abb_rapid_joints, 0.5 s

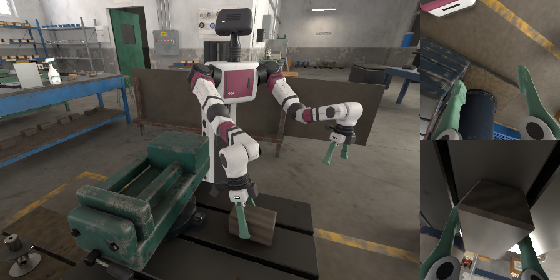R joints 61 17 24 26 -65 -45, 654 -289 695, 35 13 -93, -63 76 -13, 100. L joints 52 6 62 11 -112 13, 562 212 747, 0 0 -100, 0 100 0, 100. Torso joints 607. Camera 1022 -595 1179, -82 39 -41, 43 90 0
T_ROB_R: MoveAbsJ [60.8,17.3,24.2,25.8,-65.3,-44.6], vmax, fine, tool0;
T_ROB_R: g_MoveTo 99.6;
T_ROB_L: MoveAbsJ [52.4,6.3,62.4,11.2,-112.4,13.0], vmax, fine, tool0;
T_ROB_L: g_MoveTo 100.0;
Set_torso [607.4];

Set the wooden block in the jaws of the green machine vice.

T_ROB_R: MoveAbsJ [59.3,17.2,27.6,25.3,-66.8,-43.7], vmax, fine, tool0;
T_ROB_R: g_MoveTo 51.4;
T_ROB_L: MoveAbsJ [52.4,6.3,62.5,11.2,-112.4,13.1], vmax, fine, tool0;
